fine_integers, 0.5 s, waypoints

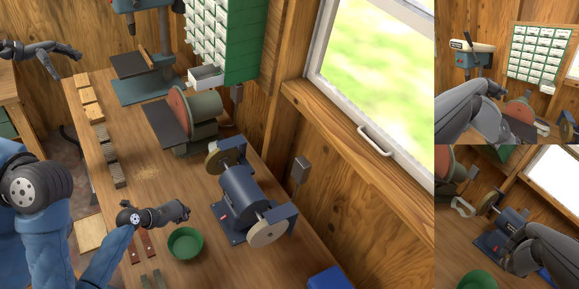R 288 -434 175, 27 -22 -94, 73 -59 34, 0, tips 16 41 123, 25 60 124, 6 57 124, -13 42 60. L 518 56 514, 5 -75 -66, -98 8 -16, 96, tips 17 13 122, 29 -106 124, 6 -107 125, -18 -107 121. Camera -296 -744 1239, 65 21 -73, 33 -94 3
28816,-43424,17533,25436,12145,2137,48,1650,4137,12288,2469,5999,12396,560,5673,12403,-1340,4181,5968,51825,5631,51391,16108,-18827,9018,9600,1685,1261,12197,2906,-10595,12350,560,-10686,12460,-1799,-10704,12098

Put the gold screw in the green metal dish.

27958,-43913,10761,25436,12119,2135,0,1754,4372,12236,2488,5813,12351,560,5616,12376,-1326,4156,5984,51848,5656,51390,16106,-18829,9032,9600,1683,1261,12197,2905,-10594,12350,560,-10686,12460,-1799,-10704,12098
